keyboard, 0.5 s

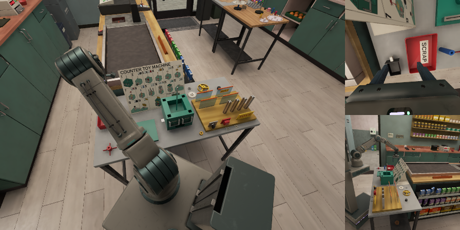R -419 637 633, 0 100 -1, 20 -1 -98, 79. Base. Head -62 53. Camera 768, 0 80 60, 100 0 0

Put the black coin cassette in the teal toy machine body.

> a50 f59 w32 q6
